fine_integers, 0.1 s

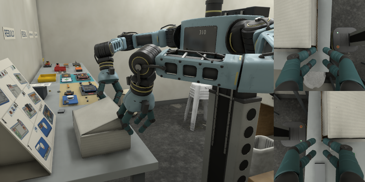R 452 -109 903, 0 38 -93, 100 -1 0, 17, tips 19 -16 131, 19 16 131, -19 17 131, -19 -16 131. L 454 153 904, 0 -37 -93, -100 1 0, 15, tips 19 16 131, 19 -16 131, -19 -16 131, -19 16 131. Base. Camera 669 689 1166, -37 -89 -26, -92 38 0
45159,-10931,90261,-20190,-20017,-3904,1656,1865,-1641,13073,1857,1636,13068,-1857,1709,13149,-1857,-1647,13089,45407,15296,90423,19983,-20233,3903,1507,1859,1576,13079,1857,-1551,13087,-1857,-1621,13086,-1857,1630,13068,0,0,0

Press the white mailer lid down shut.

45141,-10913,89164,-20191,-20007,-3909,1647,1865,-1634,13076,1857,1666,13072,-1857,1672,13138,-1857,-1699,13080,45489,15282,89310,19985,-20241,3903,1576,1860,1574,13083,1857,-1647,13105,-1857,-1612,13090,-1857,1705,13077,-1,-1,-1
